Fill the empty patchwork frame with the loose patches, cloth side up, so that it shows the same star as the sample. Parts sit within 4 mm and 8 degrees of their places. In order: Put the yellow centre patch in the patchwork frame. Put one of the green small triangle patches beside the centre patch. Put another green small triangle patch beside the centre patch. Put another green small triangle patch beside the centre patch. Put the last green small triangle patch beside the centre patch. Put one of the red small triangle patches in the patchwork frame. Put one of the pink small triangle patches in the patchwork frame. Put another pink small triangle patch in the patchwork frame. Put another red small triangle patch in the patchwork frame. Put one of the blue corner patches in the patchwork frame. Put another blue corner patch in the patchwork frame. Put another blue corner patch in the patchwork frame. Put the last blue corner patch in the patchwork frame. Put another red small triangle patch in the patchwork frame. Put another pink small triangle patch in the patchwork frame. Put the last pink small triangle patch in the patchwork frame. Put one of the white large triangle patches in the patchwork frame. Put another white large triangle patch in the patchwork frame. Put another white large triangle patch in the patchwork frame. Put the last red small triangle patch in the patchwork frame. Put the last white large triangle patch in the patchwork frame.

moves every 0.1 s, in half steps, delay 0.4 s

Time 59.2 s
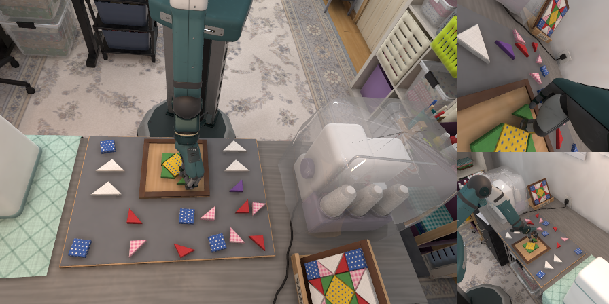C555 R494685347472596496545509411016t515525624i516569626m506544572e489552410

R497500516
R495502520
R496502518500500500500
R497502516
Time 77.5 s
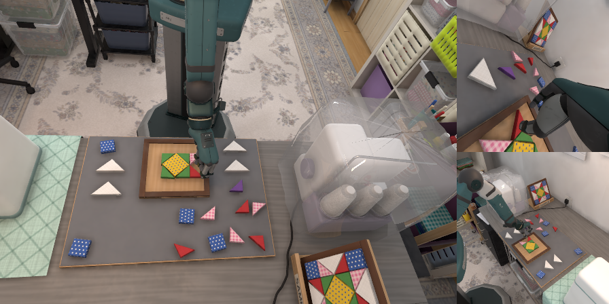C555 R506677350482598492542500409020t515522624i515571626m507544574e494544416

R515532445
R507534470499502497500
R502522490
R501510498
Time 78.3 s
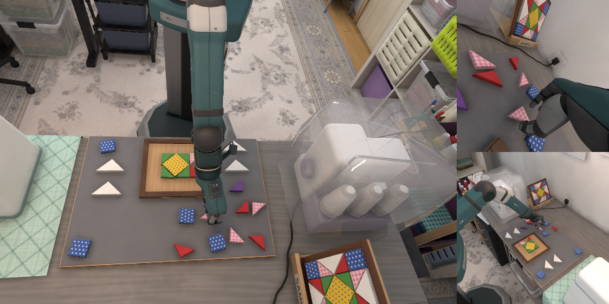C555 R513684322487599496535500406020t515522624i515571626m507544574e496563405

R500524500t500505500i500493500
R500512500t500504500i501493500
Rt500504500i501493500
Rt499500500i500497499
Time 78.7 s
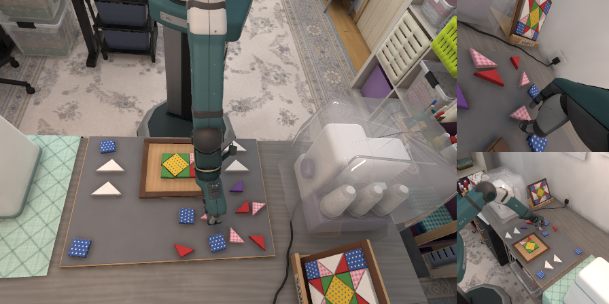C555 R513686322487599495535500406016t515525624i515568626m507544574e496564404

Rt500503499i500495498m500500498
R501504503499498502500m500500497
R503504504494482513500t501506499i501495499m500500497
R503502504489466524500m500500497
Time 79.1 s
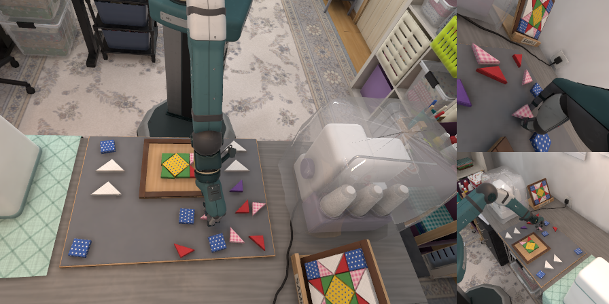C555 R513688322487599495536500407010t515528625i516562626m507544574e497567404

R503504504485462528500m500500497
R505504504480462528500t500504499
R504506506478462527500
R504506506478466527500
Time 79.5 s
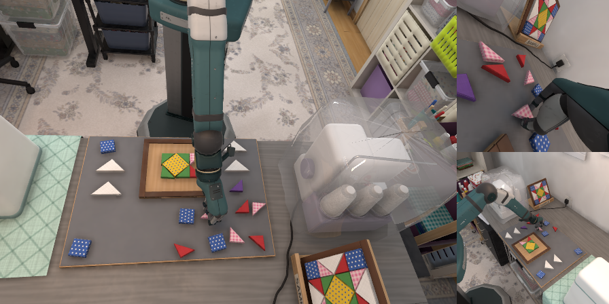C555 R513688322481598490544500410009t515529624i515561626m507544571e497566404

R502504505485478517500
R499500502
R500486500
R498470499
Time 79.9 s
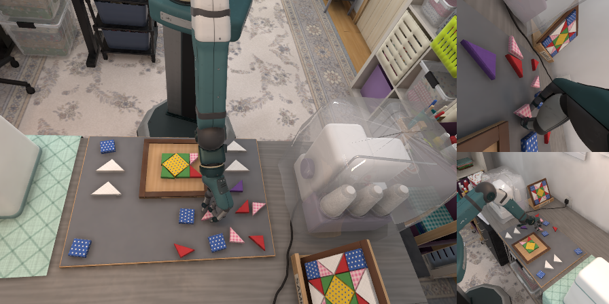C555 R513688322467589469568500426009t516529624i516561626m507544569e498566404

R494462504
R487462509500502500500
R465470523501506498500
R437476539501510498500
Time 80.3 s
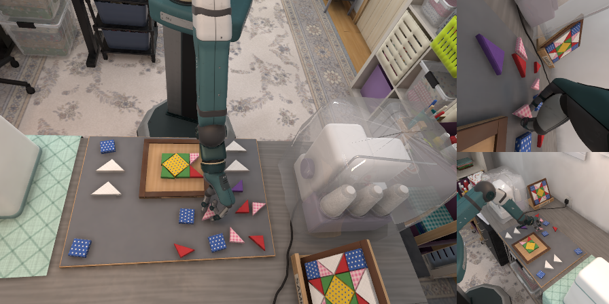C555 R513686323465586463572500431009t515529624i516561626m507544569e499565405

R415488553500514500500
R402498562500516500500
R394502565502520501500
R395502563502520501500
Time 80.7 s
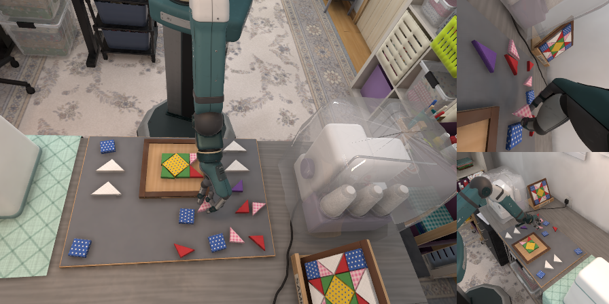C555 R508678326464586464570500429009t515529624i516561626m507544569e497557408

R404508559500520500500
R416514551500518500500
R437520535502512501500
R459524521502508501500
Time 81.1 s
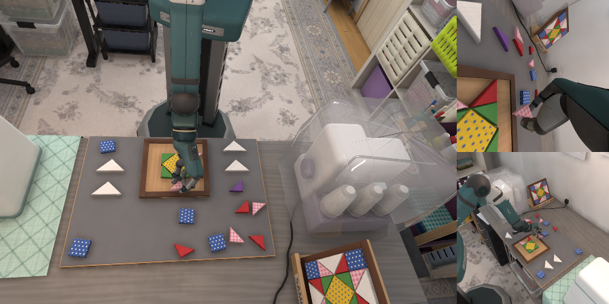C555 R491677338460586468562500422009t515529624i516561626m507544569e488550411

R480520510
hold
R496502500
R497502501
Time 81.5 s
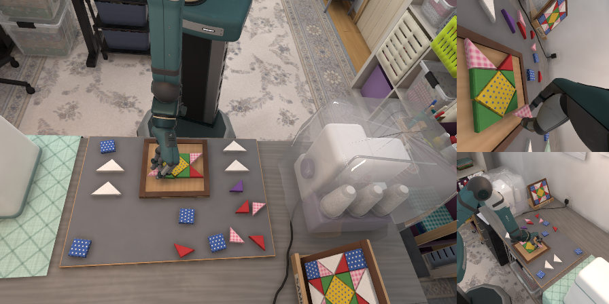C555 R473680349457586474552500414009t515529624i516561626m507544569e480548412

hold
hold
R501506498501502498500
R499510497503504495500
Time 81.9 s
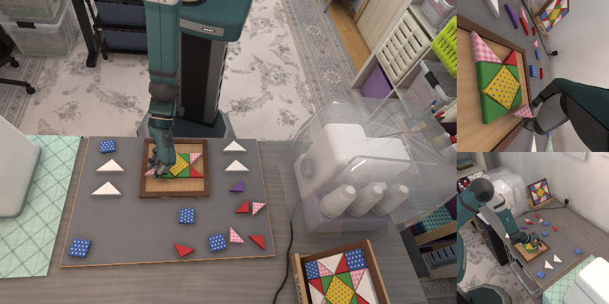C555 R471681350456586475551500414009t515529624i516561626m507544569e478550411

R499514497503506495500
R501512498503506495500
R504508500
R505506503501500498500
R503510504
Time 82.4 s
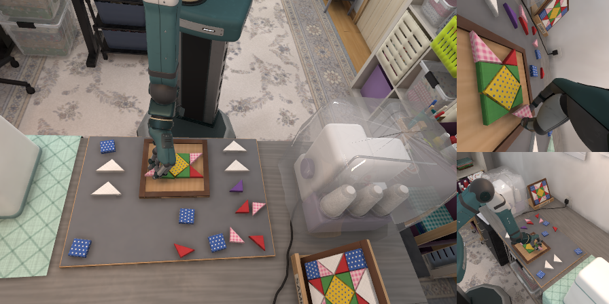C555 R471682350457587476549500413009t515529624i516561626m507544569e478550411

R501514503
hold
hold
hold
